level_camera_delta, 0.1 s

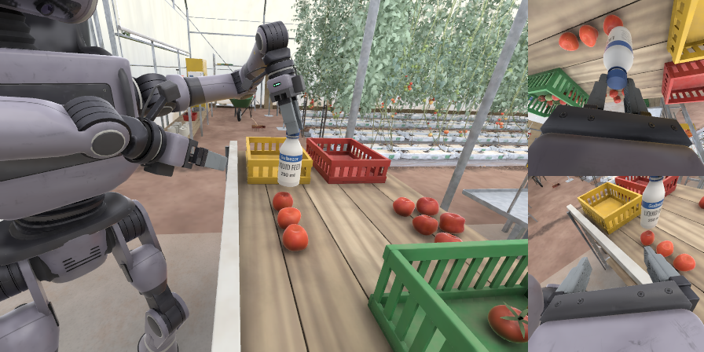R -125 169 463, 40 46 80, 89 0 -45, 94. L 83 126 596, 33 94 -13, 37 -1 93, 32. Camera 356, 2 40 91, 100 -4 0

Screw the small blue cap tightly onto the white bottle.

R514510514512516493500 L471500482500500500468
